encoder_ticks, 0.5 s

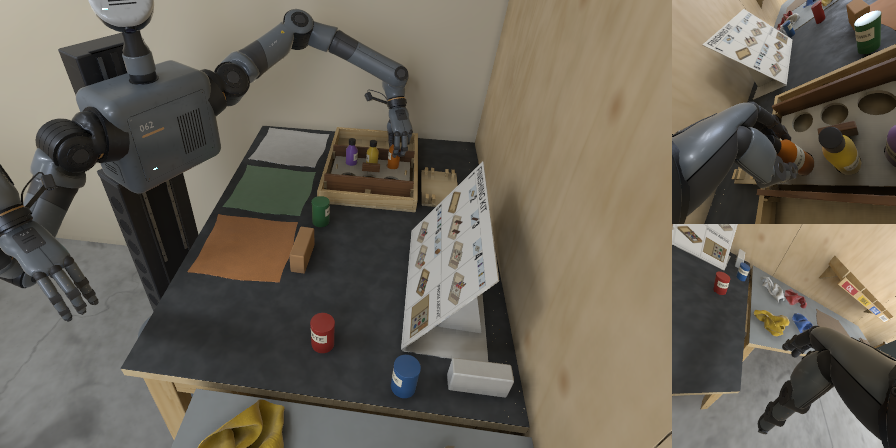R joints -5 36 58 133 -117 115 173, 337 -401 1067, 0 0 -100, 100 0 0, 96, tips 17 -13 122, 29 106 123, 6 107 125, -18 107 121. L joints 42 112 -74 79 159 -55 -81, 405 622 920, -2 -2 -100, -82 57 0, 32, tips 16 -22 123, 26 -70 125, 6 -70 124, -14 -43 56. Torso joints 641. Base. Camera 1054 -528 1679, -47 61 -64, 78 62 1
1991,2455,2711,3562,715,3360,4012,96,17,-13,122,29,106,123,6,107,125,-18,107,121,2525,3318,1207,2942,3859,1422,1122,32,16,-22,123,26,-70,125,6,-70,124,-14,-43,56,641,0,0,2048

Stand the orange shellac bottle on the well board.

1991,2455,2711,3562,715,3360,4011,96,17,-13,122,29,106,124,6,107,125,-18,107,121,2518,3302,1202,2929,3867,1424,1110,17,18,-41,118,25,-60,123,6,-61,121,-13,-43,56,641,0,0,2048
